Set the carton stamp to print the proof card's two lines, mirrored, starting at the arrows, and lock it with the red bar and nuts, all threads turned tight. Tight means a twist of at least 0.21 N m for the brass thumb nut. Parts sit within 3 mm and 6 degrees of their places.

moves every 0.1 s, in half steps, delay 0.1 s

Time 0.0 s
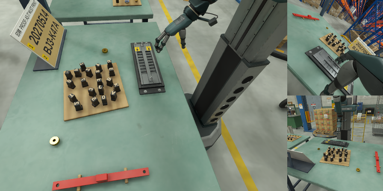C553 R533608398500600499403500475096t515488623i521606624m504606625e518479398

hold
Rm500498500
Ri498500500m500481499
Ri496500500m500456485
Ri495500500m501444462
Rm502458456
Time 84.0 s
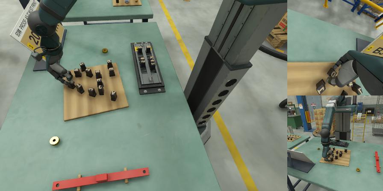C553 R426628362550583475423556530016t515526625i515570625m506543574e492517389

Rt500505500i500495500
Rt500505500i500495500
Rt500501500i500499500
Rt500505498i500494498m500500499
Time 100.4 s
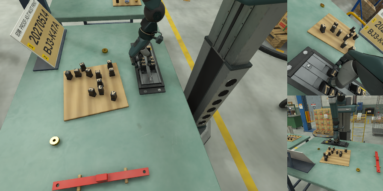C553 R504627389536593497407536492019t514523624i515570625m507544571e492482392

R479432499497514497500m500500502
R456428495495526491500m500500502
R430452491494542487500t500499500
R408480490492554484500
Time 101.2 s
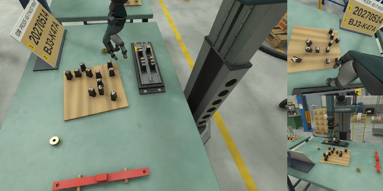C553 R475612384540585467424551539023t515520624i515573625m506543574e497466397

R401502488498556486500
R401502486499556485500
R403500486499556485500
R403500486502554487500
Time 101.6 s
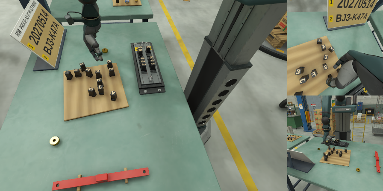C553 R453612381533580450453559565023t515520624i515573625m506543574e494473398

R405500485504554488500
R407500486504552488500
R417500485505546490500
R430500487506538492500
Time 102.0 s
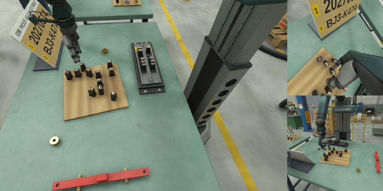C553 R435612378521579443484560578023t515520624i515573625m506543574e490486397

R449500492504526494500
R467502494503518497500
R477506495502512499500
R484510497502508499500
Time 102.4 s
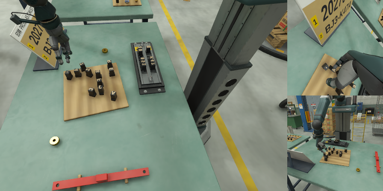C553 R422612376512580442506558581023t515520624i515573625m506543574e489500397

R493516498
R498520501
R498520501
R500518500
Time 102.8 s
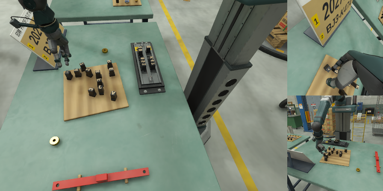C553 R421616376511581442508557581023t515520624i515573625m506543574e489507396

R500510500
hold
hold
R500516500
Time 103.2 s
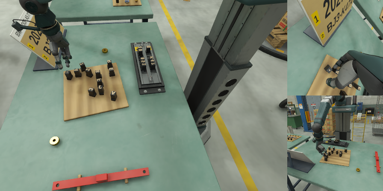C553 R421618376511581442508558581023t515520624i515573625m506543574e489510397

R500532500
R500540500
R500540500
R500534500
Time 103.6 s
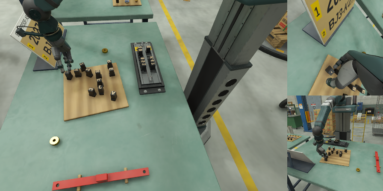C553 R421624376511581442508557581023t515520624i515573625m506543574e490517397

R500522500t500505500i500495500
R500512500
Rt500505500i500494500
R500502500t500504500i500494500
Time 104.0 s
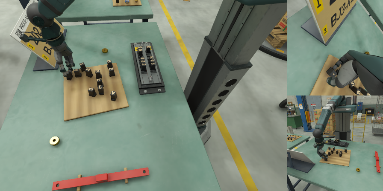C553 R421629376511581442508557581017t515524624i515569626m506543574e492526397

Rt500499500i500499500
Rt500504499i501495498m500500499
Rt500509498i501490497m500500497
Rt501513497i502488497
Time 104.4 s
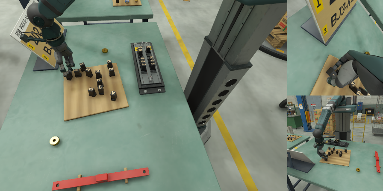C553 R421629376511581442508558581015t515525624i516566625m506544574e493526397

Rm500500497
Rt501509498i501491498m500500497
Rm500500497
Rt501509498i501490497m500500497
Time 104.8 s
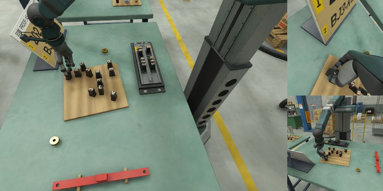C553 R421629376511581442508558581008t515530623i516562624m506544570e493526397

Rt501510497i501490497m500500497
Rt501511497m500500497
hold
R500496500t501510498m500500497
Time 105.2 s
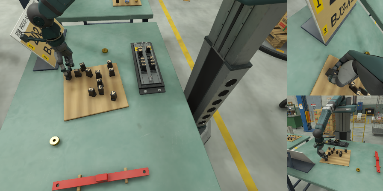C553 R421629376511581442508558581008t515530623i516562624m506544566e493526397

R500478500
R500452500
R510426505499494503500i502488497m500501499
R527416510497486503500
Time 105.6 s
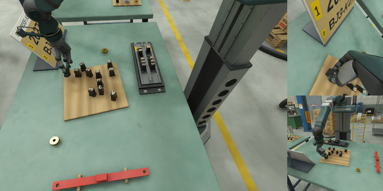C553 R421622376511581442507558581007t515530624i515562625m506544564e490517397

R553438520496470506500
R579472529494456508500t501511497m500501499
R590492531495448510500
R593500533496448512500
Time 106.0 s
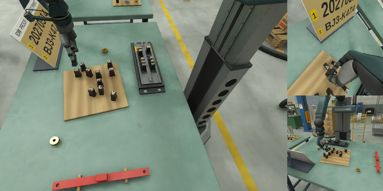C553 R434611380520579443483561578008t515530624i516562625m506545563e490488398

R593502533497448511500
R592500531499448511500
R592500529499448511500
R592500529502448512500
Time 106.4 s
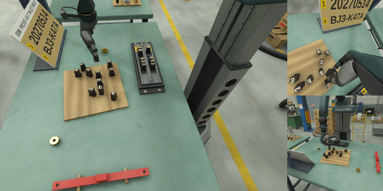C553 R454611387533581452449559563008t515530624i516562625m506545562e493474402

R592500529504446511500
R592500529504446511500
R590500530506448513500
R592500529507448515500
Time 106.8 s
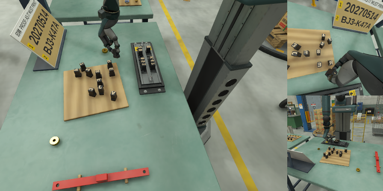C553 R474611394541586469423551538008t515530624i516562625m506545562e495466404

R591500527509448514500
R591500527511450513500
R588500526510452511500
R583500523512454511500
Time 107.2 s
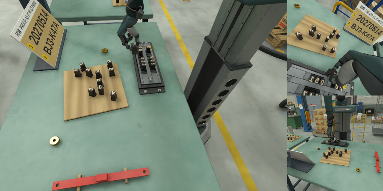C553 R494611401539592491409540509008t515530624i516562625m506545562e496464407

R569500519511462509500
R554502516509470508500
R537504511506480506500
R523506507503488503500i502487496
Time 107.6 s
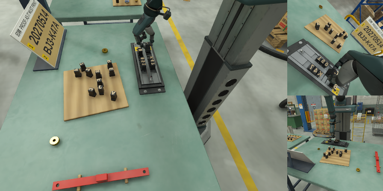C553 R508611406533594508407533487008t515530624i516562625m506545562e495466408

R514510504503492501500
R509514503
R504516501500498500500
R502516499
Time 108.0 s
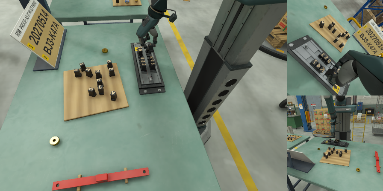C553 R511614407531594511407532483008t515530624i516561625m506545562e493470408

R500510500
hold
hold
hold
R501520502
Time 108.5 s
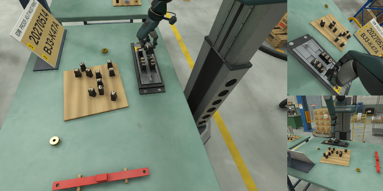C553 R511616407531594511407533482008t515530624i516561625m506545562e492473408

R501538502
R499540498
R501534496
R501524497
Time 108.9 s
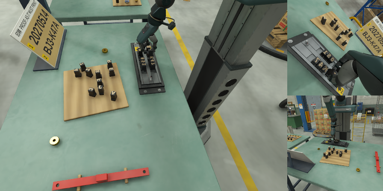C553 R511622407531594511407533482008t515530624i516561625m506545562e490480408

R500514500
R497508503
R493504504500502500500
R495506504
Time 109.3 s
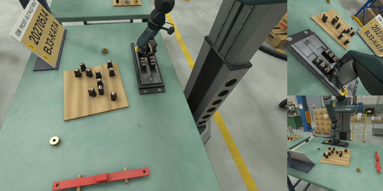C553 R511626407531594511407533482008t515530624i516561625m506545562e489484408

R498508501
R502508499
R505506496500498500500
R507506496
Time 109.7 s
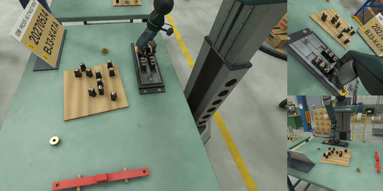C553 R511627407531594511407533483008t515530624i516561625m506545562e489485408

R510504497500498500500
hold
hold
hold
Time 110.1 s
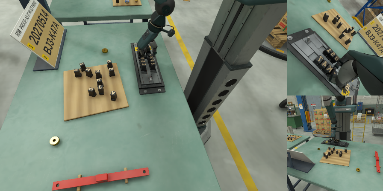C553 R511628406531595511407532482008t516530624i516561625m506545562e489487407

Rt500506499i501494498
Rt499500500i500499500
R504500499t500498500i500502500
R504500499t500496500i500504500
Rt500495500i500507500m500500502
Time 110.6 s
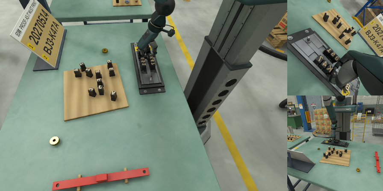C553 R512628406531595511407532482011t515528624i515563625m506545562e489487407

Rt500496500i500507500m500497504
Rt500498500m500498508
Ri500501500m500498508
R500496500m500500506
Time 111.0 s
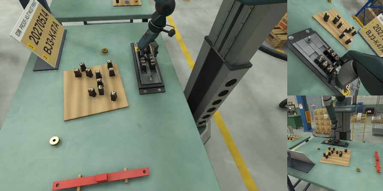C553 R512628406531594511407533482017t515524624i515570625m506543566e489487407

R500476500m500501504
R497452497500498500500t500496500i500504500m500500502
R487434481501486497500m500501502
R474428458504470494500
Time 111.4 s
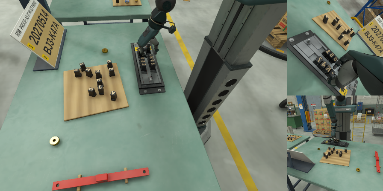C553 R512622406531594511407533481019t515523624i516571625m507543573e490481407

R458452430507454489500
R444480407508444487500
R436496395510442486500
R437500392511442488500
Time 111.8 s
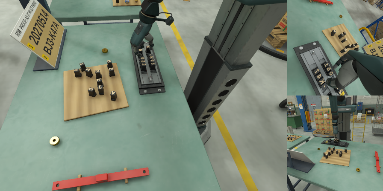C553 R503612393531591526420540455024t515520624i515574625m506544574e498465393

R438500394509446489500
R440500395509450489500
R441500397509454489500
R442500401509458489500
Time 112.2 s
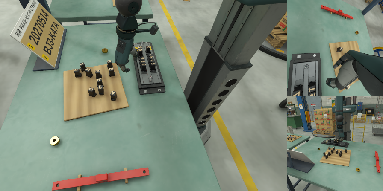C553 R489612371525586545448551431024t515520624i515574625m506544574e504465378

R449500414508464491500
R457502428506470492500
R469504449504478494500
R479504467501486497500
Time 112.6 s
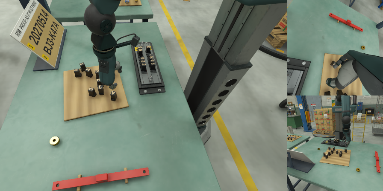C553 R477612352517581556474558423024t515520624i515574625m506544574e505473368

R487506479502492499500
R491510486502494499500
R495516491
R497520497
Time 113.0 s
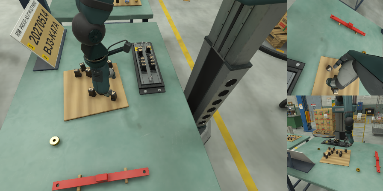C553 R474613347514580558481560422024t515520624i515574625m506544574e505478366

R499520503500500500500
R501518502
R500510500
hold
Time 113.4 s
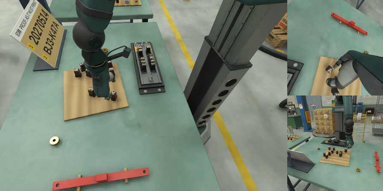C553 R473617347514580559482560422024t515520624i515574625m506544574e505482365

hold
R501514502
R503530501
R503542501
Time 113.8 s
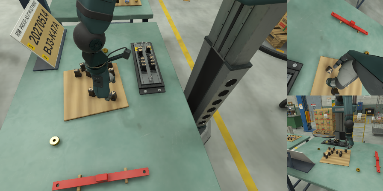C553 R473618346514580558482560422024t515520624i515574625m506544574e504483365

R500544500
R500534500
R500520500t500505500i500495500
R500510500
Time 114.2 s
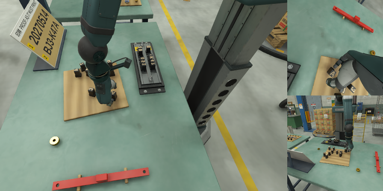C553 R474627347514580559482560422024t515520624i515574625m506544574e503491364

R500504500t500505500
Rt500504500i500495500
Rt500499500
Rt500502499i500497499
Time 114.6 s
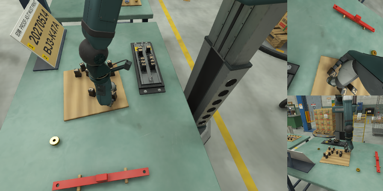C553 R474629346514580558482560422017t515525624i516570625m507544574e503492364

Rt501507498i501493498m500500497
Rt501513497i501489497
Rm500500497
Rt500509498i501492498m500500497
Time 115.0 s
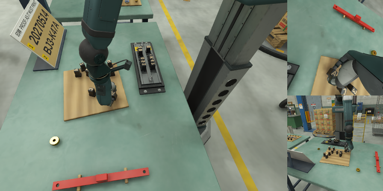C553 R474629346514580558482560422010t516529623i516563624m507544572e503492364

Ri501492498m500500497
Ri501491498m500500497
Rm500500497
Rt501509498m500500497
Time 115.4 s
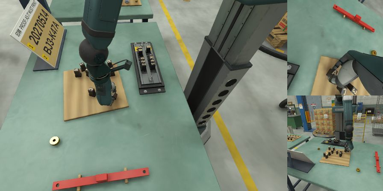C553 R474629346514580558482560422008t515530623i516563624m507544569e503492364

Rt501510498i501491497m500500497
R501498502
R501478502i502490497m500500497
R501452502500502500500
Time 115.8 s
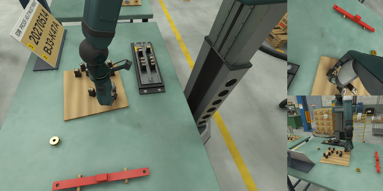C553 R474629347514580558482560422007t516531623i515563624m507544565e503492364

R508426510499508503500
R522414522497516505500
R542438545494534508500
R562472566490550509500
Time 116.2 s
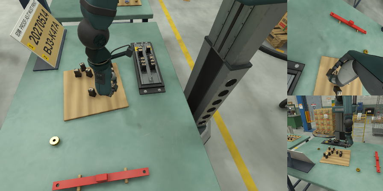C553 R476615349515581556476558423007t516531623i516563625m507544563e505477366

R571490574487558511500
R571496576487560511500
R572500577485560511500
R572500579484562509500
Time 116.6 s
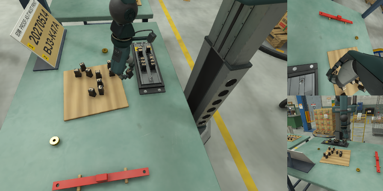C553 R491611363528587539441548435007t516531623i516563625m507544563e506465373

R570500578484562509500
R566500573484558509500
R555500560485548507500
R541502548489538506500
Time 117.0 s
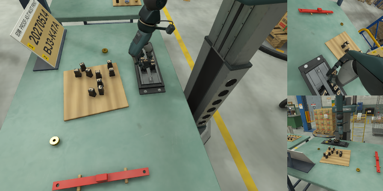C553 R507611378534593513414536464007t516531623i516563625m507544563e503464381

R528504533493526504500
R518506522494518502500
R511510515498512501500
R508514510498506501500
